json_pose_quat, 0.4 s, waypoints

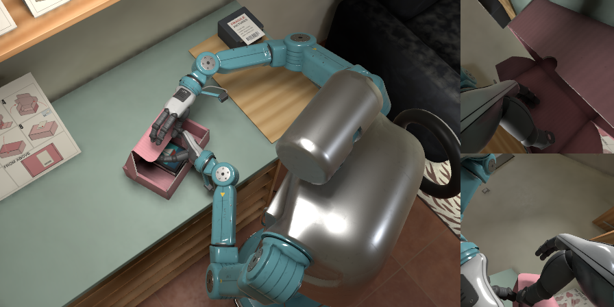R 484 27 1050, 4 72 -69, 4 69 72, 76, tips 16 0 124, 21 91 125, 4 92 125. L 521 31 968, 86 51 -3, -52 86 -1, 63, tips 15 -8 124, 21 -86 125, 4 -86 125. Base. Camera 66 464 2191, 19 -38 -90, -87 -50 3
{"right": {"position": [0.484, 0.027, 1.050], "rotation": [0.008, 0.026, 0.920, 0.391], "gripper": 0.076, "thumb": [0.016, 0.000, 0.124], "index": [0.021, 0.091, 0.125], "middle": [0.004, 0.092, 0.125]}, "left": {"position": [0.521, 0.031, 0.968], "rotation": [0.671, -0.195, 0.691, 0.183], "gripper": 0.063, "thumb": [0.015, -0.008, 0.124], "index": [0.021, -0.086, 0.125], "middle": [0.004, -0.086, 0.125]}, "base": [0.000, 0.000, 0.000]}

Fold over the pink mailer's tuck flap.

{"right": {"position": [0.487, 0.024, 1.052], "rotation": [0.010, 0.027, 0.920, 0.391], "gripper": 0.079, "thumb": [0.013, -0.002, 0.124], "middle": [0.004, 0.091, 0.125]}, "left": {"position": [0.517, 0.035, 0.968]}}
